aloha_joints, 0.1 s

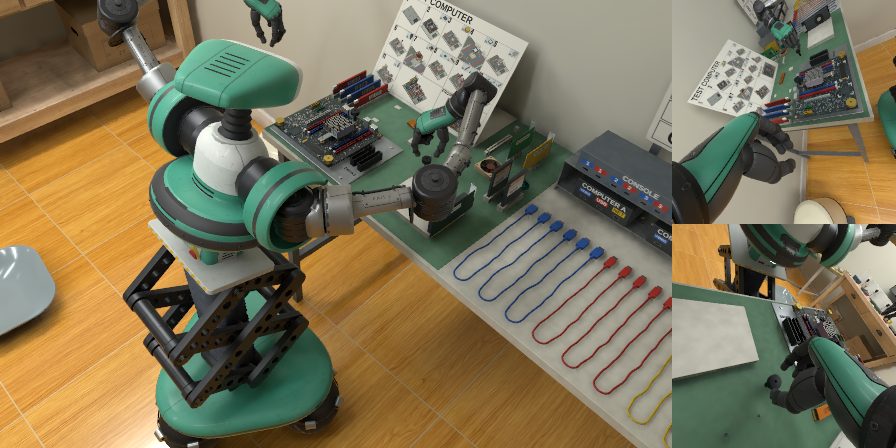R joints 110 39 -83 69 127 -107 -96, 548 -184 908, 0 0 -100, -71 71 0, 19, tips 15 23 125, 15 71 126, 6 44 74, -10 40 66, -22 39 60. L joints 28 126 -7 100 158 -71 -63, 455 364 1025, 1 0 -100, -49 87 0, 13, tips 15 -33 125, 24 -61 126, 7 -61 126, -10 -41 66, -21 -39 59. Torso joints 127. Base. Camera -416 -951 1964, 44 51 -74, 76 -65 -1
[0.496, 2.205, -0.126, 1.738, 2.765, -1.233, -1.098, 0.14, 0.015, -0.033, 0.125, 0.024, -0.061, 0.126, 0.007, -0.061, 0.126, -0.010, -0.041, 0.066, -0.021, -0.039, 0.059, 1.929, 0.683, -1.450, 1.200, 2.214, -1.862, -1.681, 0.20, 0.015, 0.023, 0.125, 0.015, 0.071, 0.126, 0.006, 0.044, 0.074, -0.010, 0.040, 0.066, -0.022, 0.039, 0.060, 0.127, 0.000, 0.000, 0.000]

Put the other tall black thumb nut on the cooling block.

[0.495, 2.205, -0.126, 1.738, 2.765, -1.232, -1.098, 0.14, 0.015, -0.032, 0.125, 0.024, -0.061, 0.126, 0.007, -0.060, 0.126, -0.010, -0.041, 0.066, -0.021, -0.040, 0.059, 1.912, 0.686, -1.451, 1.202, 2.204, -1.851, -1.692, 0.20, 0.015, 0.023, 0.125, 0.015, 0.070, 0.126, 0.006, 0.044, 0.075, -0.010, 0.040, 0.066, -0.021, 0.039, 0.059, 0.127, 0.000, 0.000, 0.000]
